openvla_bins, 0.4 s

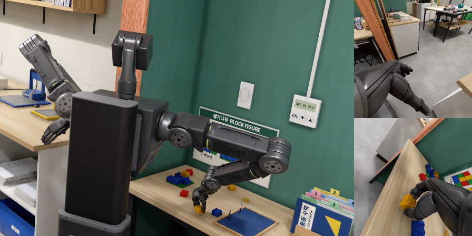R 94 361 1701, 7 93 35, -48 -28 83, 26, tips 13 19 105, 20 57 105, 5 57 105, -8 34 50, -18 33 45. L -532 77 1822, -36 62 70, 73 -28 62, 81, tips 13 10 103, 18 -89 104, 3 -89 105, -11 -90 102, -24 -88 86. Base. Camera 790, 12 -96 -25

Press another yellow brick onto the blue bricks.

128 89 172 130 110 123 35 128 128 128 129 128 127 128 128 128 128 129 126 128 129 127 128 128 128 128 128 128 255 128 128 128 128 128 128 128 128 128 128 128 128 128 128 128 128 128 128
